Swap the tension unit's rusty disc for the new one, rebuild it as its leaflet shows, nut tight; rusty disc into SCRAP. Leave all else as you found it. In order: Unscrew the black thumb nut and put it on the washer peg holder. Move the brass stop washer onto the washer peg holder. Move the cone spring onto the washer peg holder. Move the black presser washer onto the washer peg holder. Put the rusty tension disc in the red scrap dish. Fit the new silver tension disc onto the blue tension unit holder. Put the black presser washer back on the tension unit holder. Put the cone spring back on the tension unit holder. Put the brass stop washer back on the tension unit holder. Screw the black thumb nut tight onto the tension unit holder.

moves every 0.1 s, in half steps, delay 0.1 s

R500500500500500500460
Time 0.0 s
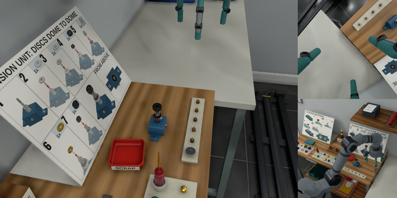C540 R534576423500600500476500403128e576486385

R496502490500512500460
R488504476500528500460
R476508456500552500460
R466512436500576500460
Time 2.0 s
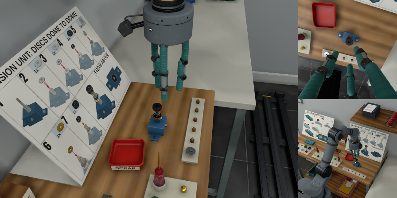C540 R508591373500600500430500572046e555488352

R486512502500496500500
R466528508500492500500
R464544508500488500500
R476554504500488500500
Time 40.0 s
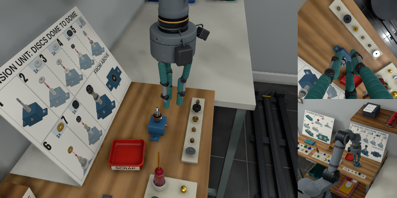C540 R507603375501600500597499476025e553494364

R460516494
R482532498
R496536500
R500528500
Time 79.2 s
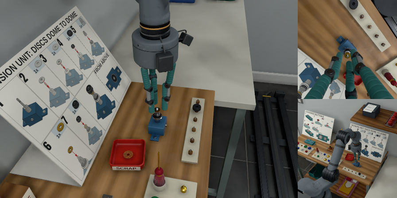C540 R502605375500600500597500476025e548498364

R568496536
R586512546
R592528548
R588542544
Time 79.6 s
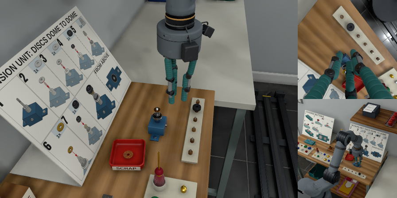C540 R520606384499600500597501476027e560491370

R570552536
R542554522
R520550510
R508540502
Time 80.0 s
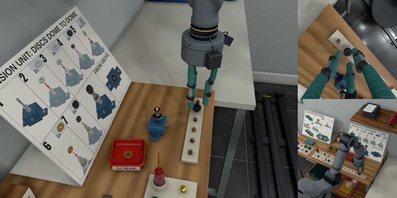C540 R530617389500600500597500476035e560494377

R502524500
R500510500
hold
hold
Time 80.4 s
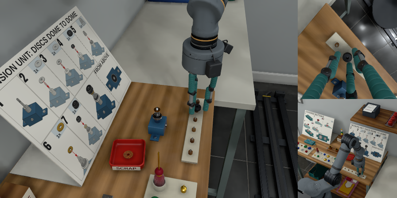C540 R531621389500600500597500476035e558496378

R500500500500500500482
hold
hold
hold
hold
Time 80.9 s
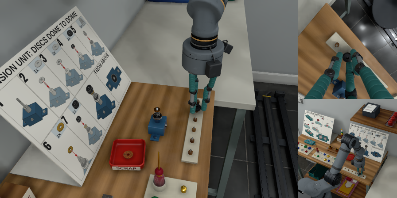C540 R531621389500600500597500476024e558496378

hold
hold
R500500500500500500490
R500496500
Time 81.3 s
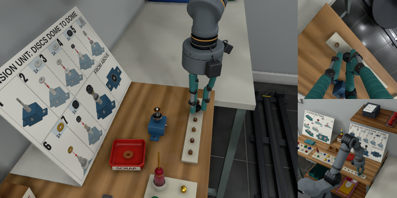C540 R531621389500600500597500476024e558496378

R500480500
R498462498500496500500
R492450494500476500500
R480446488500456500500
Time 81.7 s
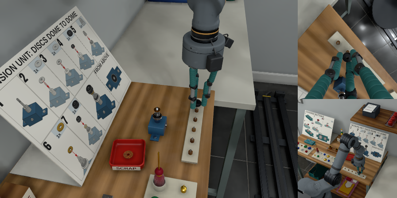C540 R530615389500600500598500480024e561493377

R460448480500448498500
R442454470500446498500
R430462464500446500500
R426470462500448500500
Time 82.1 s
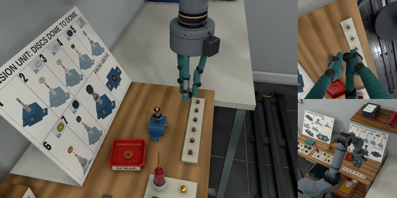C540 R521604384500600500598500518023e562490372

R422480460500448500500
R424490462500446502500
R442500470500446502500
R466508482500450502500
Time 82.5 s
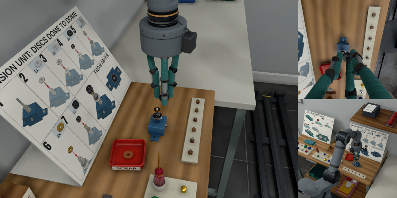C540 R503600375501600500580499560024e552496365

R484514492500470502500
R496518500500490502500
R500520500
R500518500
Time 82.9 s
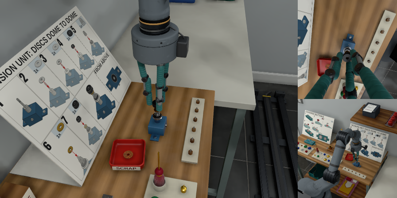C540 R501604374500600500571500570023e550498365

R500510500
R500504500
hold
hold
R500504500500546500500
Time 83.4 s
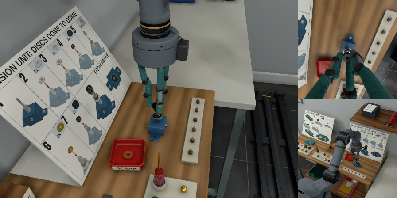C540 R502605375500600500571500570024e549498365

R500504500500592500500
R500504500500610500500
R500504500500614500500
R500504500500614500500
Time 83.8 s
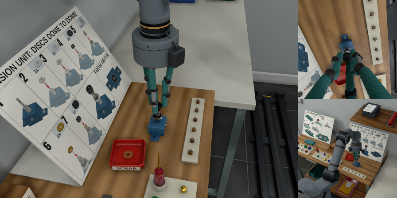C540 R502605375500600500599500514023e549498364

R500504500500614500500
R500504500500612500500
R500504500500612500500
R500504500500614500500
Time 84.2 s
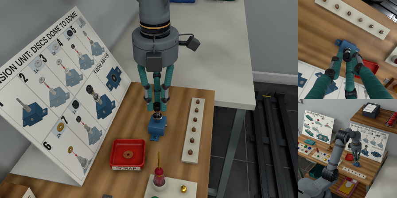C540 R502605374500600500569500428023e548497363

R500504500500612500500
R500504500500612500500
R500504500500612500500
R500502500500612500500
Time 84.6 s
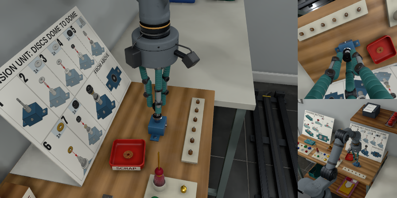C540 R501605374500600500503500400023e547497361

R500502500500614500500
R500502500500614502500
R500502500500612502500
R500502500500612500500e498500500
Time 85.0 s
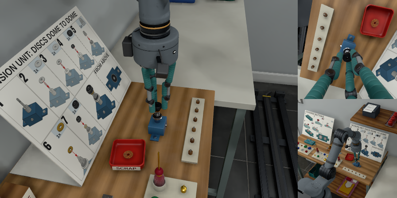C540 R501605374500600500427500431024e547496360

R500502500500610500500
R500502500500610502500
R500502500500612502500
R500502500500612500500
